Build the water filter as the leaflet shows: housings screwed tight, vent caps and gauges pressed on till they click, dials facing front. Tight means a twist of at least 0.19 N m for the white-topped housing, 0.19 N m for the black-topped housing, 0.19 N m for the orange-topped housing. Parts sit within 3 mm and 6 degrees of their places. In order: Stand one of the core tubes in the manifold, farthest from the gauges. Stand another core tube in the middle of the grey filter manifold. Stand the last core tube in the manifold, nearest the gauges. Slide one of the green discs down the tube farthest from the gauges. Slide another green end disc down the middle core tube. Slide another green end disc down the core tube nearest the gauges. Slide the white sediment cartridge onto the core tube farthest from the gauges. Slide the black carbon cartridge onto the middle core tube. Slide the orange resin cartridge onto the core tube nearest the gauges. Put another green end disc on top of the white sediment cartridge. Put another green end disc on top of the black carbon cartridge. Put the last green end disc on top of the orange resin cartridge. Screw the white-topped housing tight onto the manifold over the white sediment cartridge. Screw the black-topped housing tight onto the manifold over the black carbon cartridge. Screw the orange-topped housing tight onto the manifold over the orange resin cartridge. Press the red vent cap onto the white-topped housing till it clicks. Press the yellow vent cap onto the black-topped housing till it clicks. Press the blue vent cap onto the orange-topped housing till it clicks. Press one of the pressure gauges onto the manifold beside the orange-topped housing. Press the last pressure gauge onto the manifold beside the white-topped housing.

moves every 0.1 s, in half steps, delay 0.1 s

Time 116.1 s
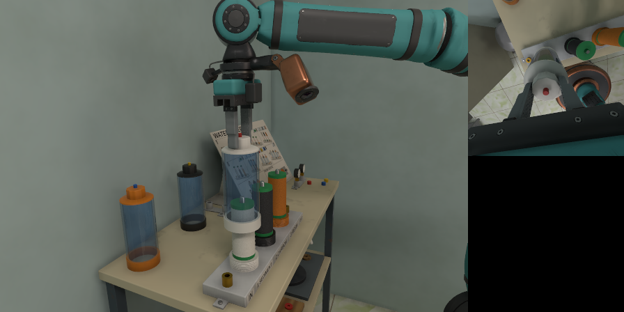C512 R502529401500600500552500586043

R504558499
R504532499
hold
hold
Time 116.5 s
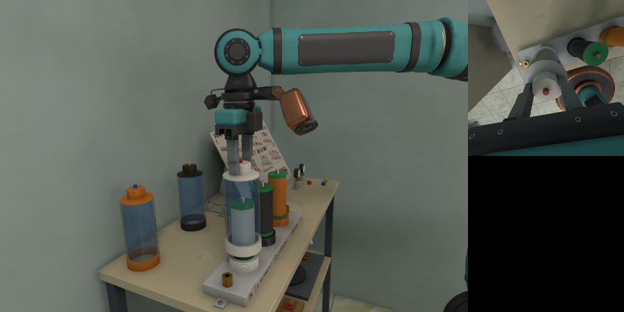C512 R502541401500600500552500586043

hold
hold
R502500501
R502504501
R504514501
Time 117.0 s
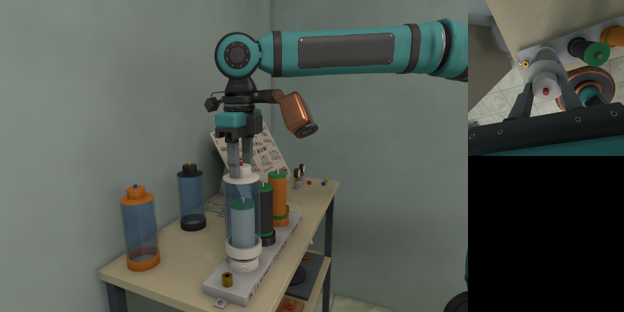C512 R502542401500600500552500586043

R504520501
R504526501
R502526501
hold
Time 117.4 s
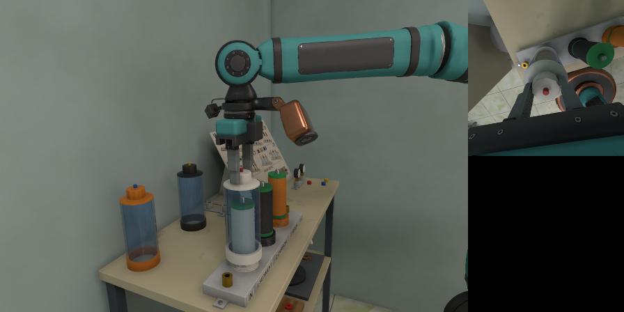C512 R502546401500600500552500586043

R502506501
hold
hold
R502498501500522500500
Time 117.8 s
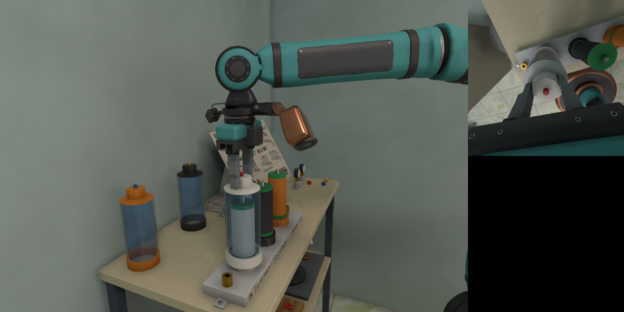C512 R503548401501600500552499586043

R502498501500546500500
R502498501500584500500
R502498501500612500500
R502498501500632500500
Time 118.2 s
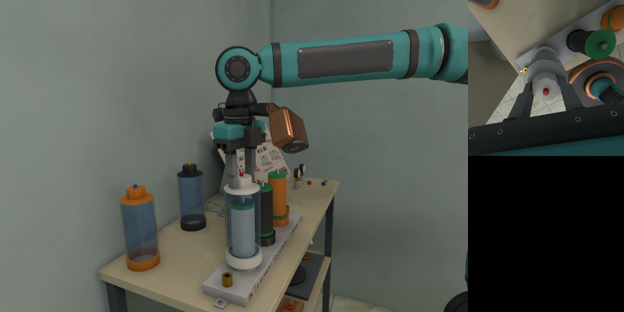C512 R503548401501600500574499567043

R502498501500640500500
R502498501500642500500
R502498501500642500500
R502498501502642501500
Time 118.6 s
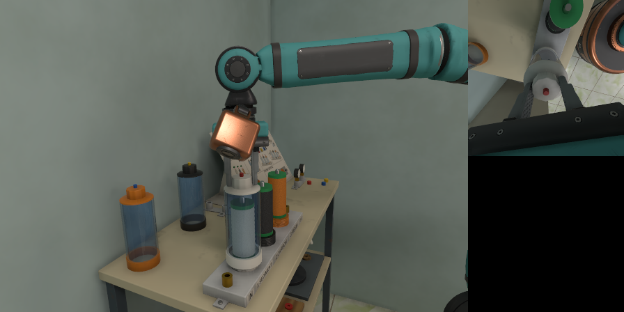C512 R503548401500600500600500494043

R501498502502642501500
R501498502502644501500
R501498502500644500500
R501498502500644500500
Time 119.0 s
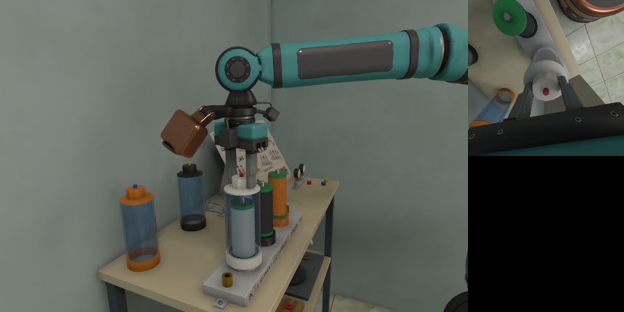C512 R502548401500600500564500423043

R501498502500642500500
R501498502500642500500
R501498502500642500500
R503498503500644500500
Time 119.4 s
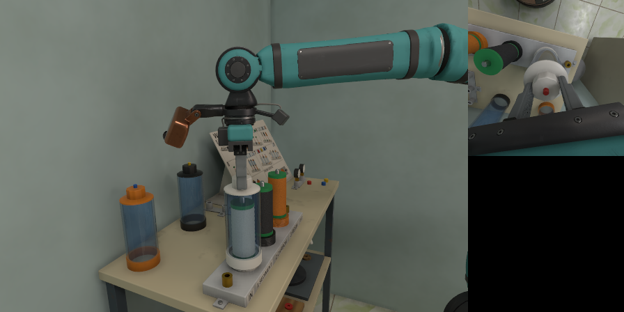C512 R502548401500600500489500401043

R503498503502644501500
R503498503502644501500
R503498503500642500500
R503498503501642498500
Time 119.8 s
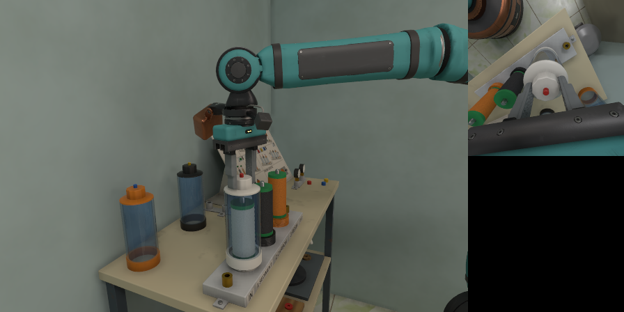C512 R502548401500600500420499440043

R503498503501642498500
R503498503501644498500
R504498501502644499500
R504498501501644498500
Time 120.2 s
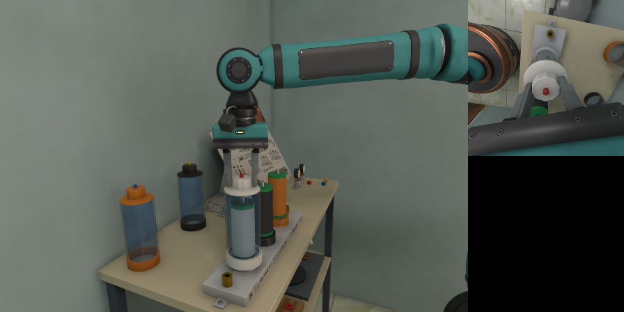C512 R503549401499600499402499517043

R504498501501642498500
R504498501501640498500
R504498501501624498500
R504498501501600498500
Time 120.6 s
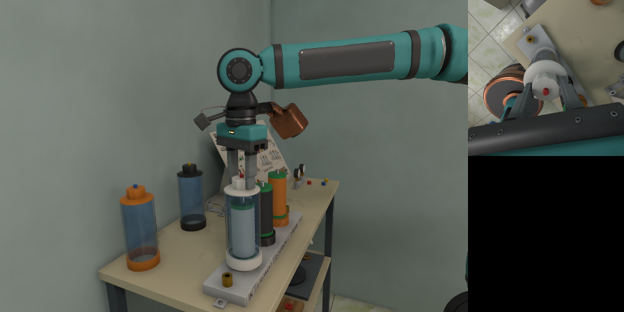C512 R503549401499600500452499588043

R504498501501564498500
hold
hold
hold
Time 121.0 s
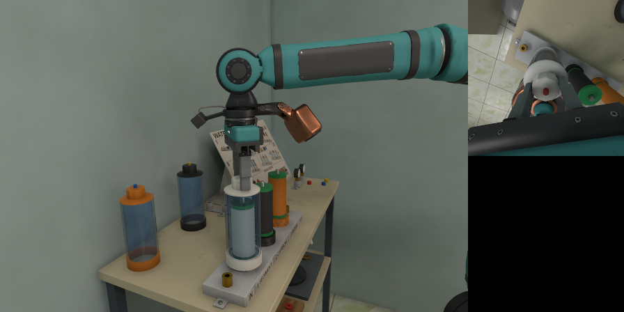C512 R503549401500600501478499597043

hold
R504498501498500499500
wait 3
R504500501500498500511
hold
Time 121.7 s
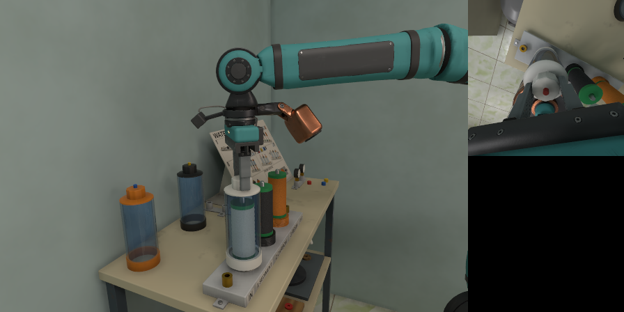C512 R503549401500600501478499598043

hold
R504498499498500499500
R502496499498492499500
R502496501500474500500
R500496500500444500500
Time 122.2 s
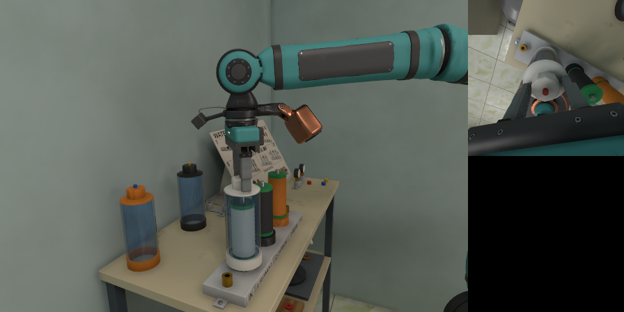C512 R503549402500600500476500597054

R502498501500408500500
R502498501500380500500
R502498501500364500500
R502498501499358502500
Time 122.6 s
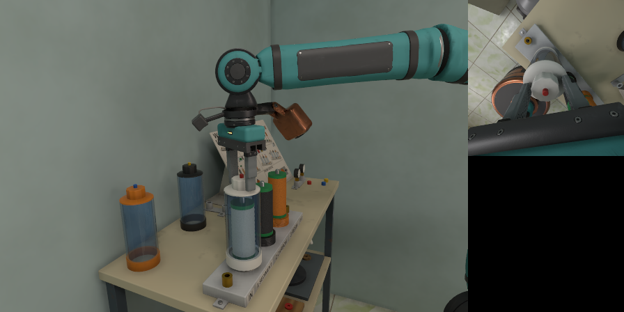C512 R503549402501600500439500579054

R502498501499356502500
R504496501499354502500
R504496499500354500500
R504496499500354500500
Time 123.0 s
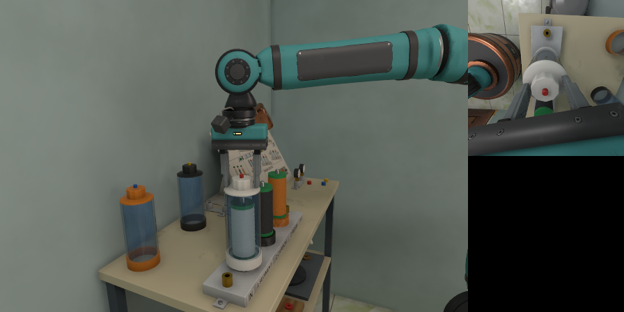C512 R502549402500600500400500499054

R502498499499354502500
R502498501499354502500
R504498501499354502500
R504498501499356502500
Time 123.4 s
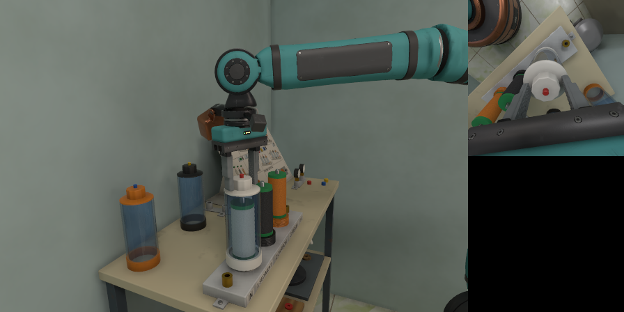C512 R502549401501600500433500426054

R504496501499356502500
R502496501499356502500
R502496501499354502500
R502498501500354500500
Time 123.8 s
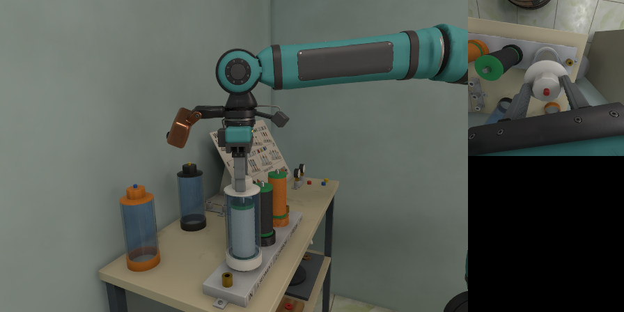C512 R503549402500600500499500400054

R504498501500354500500
R504498499498354499500
R504498499498354499500
R502498501498354499500
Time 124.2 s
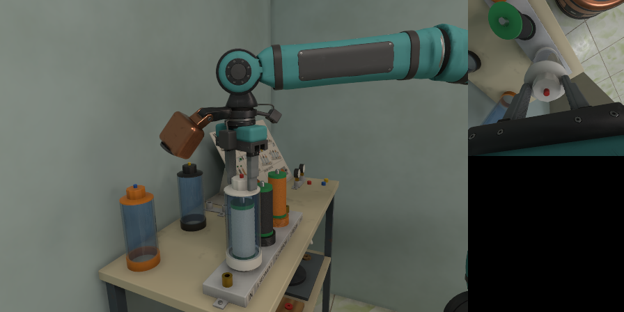C512 R503549402500600501573501432054

R502498501500356500500
R502496501500356500500
R502496501500356500500
R502496501500354500500
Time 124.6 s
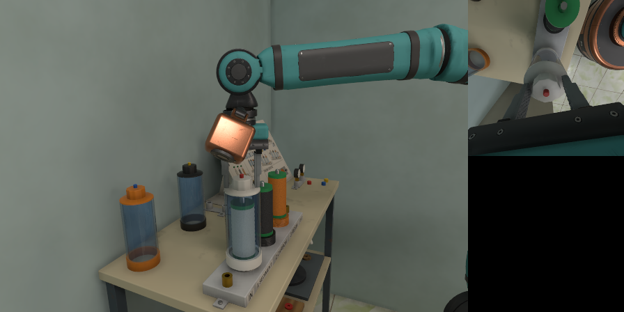C512 R503549402500600500598500518054

R502498501501354498500
R504498501501364498500
R504498499501388498500
R504498499500416500500
